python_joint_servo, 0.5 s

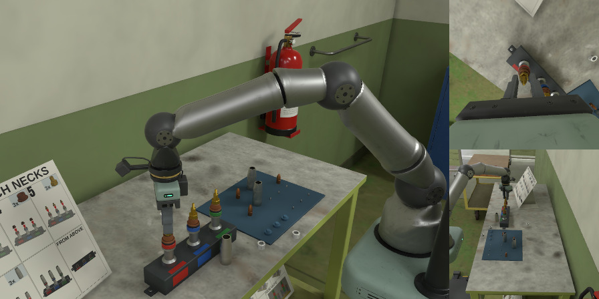R joints -54 40 -7 70 5 70 -3, 440 479 973, 0 0 -100, 77 -64 0, 24. Torso joints 462. Base. Camera -137 1036 1525, 55 -72 -42, -79 -61 2
arm.servo_j([-0.949, 0.693, -0.127, 1.222, 0.086, 1.228, -0.058])
arm.gripper.move(0.024)
torso.move(0.462)
base.move(0.000, 0.000, 0.000)

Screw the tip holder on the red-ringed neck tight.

arm.servo_j([-0.798, 0.692, 0.128, 1.224, -0.083, 1.230, -1.060])
